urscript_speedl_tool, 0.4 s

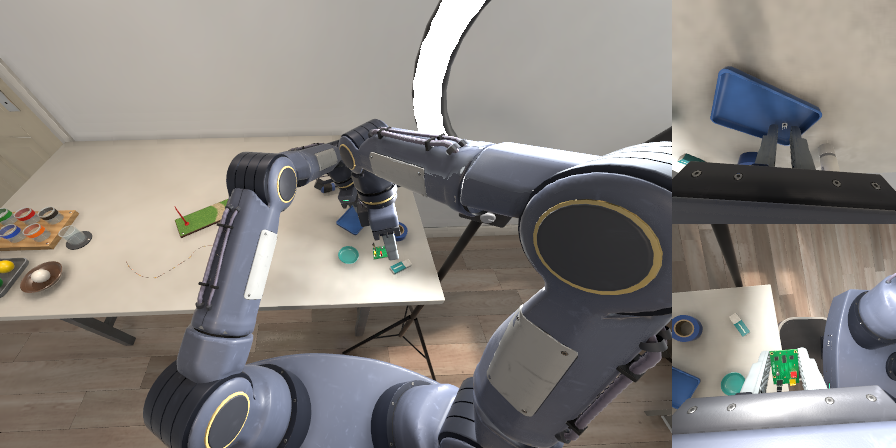R 115 464 302, 30 92 -25, -5 -25 -97, 34. L 86 648 559, 42 90 -10, 23 0 97, 15. Camera 671, 0 79 61, 100 0 0

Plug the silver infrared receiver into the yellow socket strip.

speedl(in_tool([0.000, 0.000, 0.000, 0.00, 0.00, 0.00]), a=5) # right
rq_move(198) # right
speedl(in_tool([0.003, -0.001, 0.002, 0.00, 0.00, 0.00]), a=5) # left
rq_move(255) # left
